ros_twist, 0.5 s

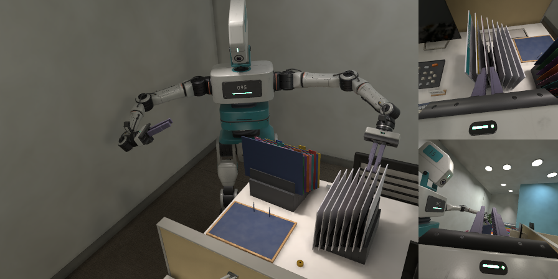R 465 -328 1185, 6 90 43, 100 -6 0, 20. L 626 526 1015, 64 -38 -67, -47 -88 5, 11. Base. Camera 1846 84 1891, -86 -14 -50, -11 99 -11

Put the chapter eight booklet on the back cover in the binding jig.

right_twist: {linear: {x: 0.000, y: 0.000, z: 0.000}, angular: {x: 0.00, y: 0.00, z: 0.00}}
right_gripper: {position: 0.020}
left_twist: {linear: {x: 0.004, y: -0.001, z: -0.002}, angular: {x: 0.00, y: 0.00, z: 0.00}}
left_gripper: {position: 0.000}
cmd_vel: {linear: {x: 0.000, y: 0.000}, angular: {z: 0.000}}
